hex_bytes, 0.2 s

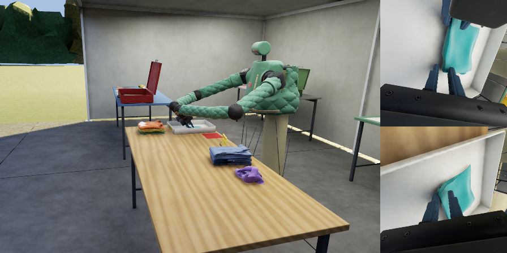R -3 613 2398, 60 80 1, 77 -59 25, 20. L 26 612 2305, 49 80 34, 77 -58 24, 20. Base. Camera 644, 1 25 97, 100 -3 0

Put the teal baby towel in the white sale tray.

7E37BB7358458007F6D148227C07348317F5802D15800800800
